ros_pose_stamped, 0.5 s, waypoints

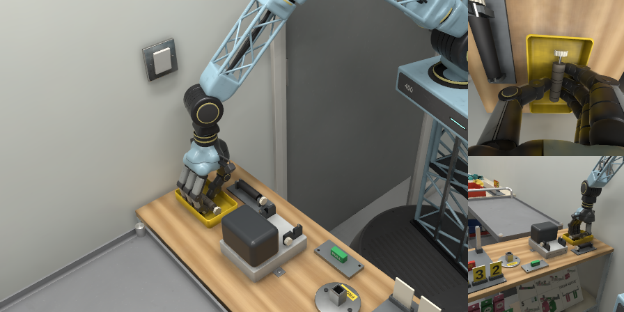R 804 -32 27, 4 2 -100, 96 29 5, 16, tips 0 0 169, 30 39 178, 0 39 178, -30 39 178. Camera 1084 1014 975, -26 -75 -61, -93 37 -7
pose: {position: {x: 0.8035, y: -0.0324, z: 0.0274}, orientation: {x: 0.598, y: 0.802, z: 0.021, w: 0.010}}
gripper: {position: 0.0160}
thumb: {thumb_x: 0.0000, thumb_y: -0.0003, thumb_z: 0.1691}
index: {index_x: 0.0303, index_y: 0.0394, index_z: 0.1785}
middle: {middle_x: 0.0000, middle_y: 0.0390, middle_z: 0.1784}
ring: {ring_x: -0.0303, ring_y: 0.0387, ring_z: 0.1784}

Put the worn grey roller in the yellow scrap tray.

pose: {position: {x: 0.8036, y: -0.0323, z: 0.0276}, orientation: {x: 0.597, y: 0.802, z: 0.021, w: 0.011}}
gripper: {position: 0.0276}
thumb: {thumb_x: 0.0000, thumb_y: -0.0061, thumb_z: 0.1722}
index: {index_x: 0.0303, index_y: 0.0439, index_z: 0.1785}
middle: {middle_x: 0.0000, middle_y: 0.0435, middle_z: 0.1784}
ring: {ring_x: -0.0303, ring_y: 0.0443, ring_z: 0.1784}
